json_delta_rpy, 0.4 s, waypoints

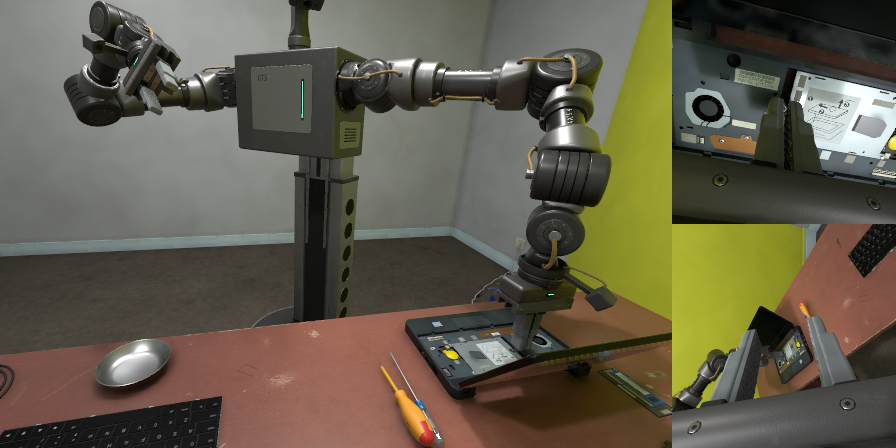R 499 53 416, 33 82 -46, 30 -56 -77, 40. L 277 668 41, 1 0 -100, 70 -71 0, 3. Camera 835 606 389, -82 -48 -32, -52 85 5

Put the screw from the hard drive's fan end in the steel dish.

{"right": {"position": {"x": -0.1, "y": 0.0, "z": 0.1}}, "left": {"position": {"x": -3.2, "y": -7.3, "z": 26.1}, "rotation": {"roll": 0.2, "pitch": -0.5, "yaw": -1.0}, "grip": 0.00}}
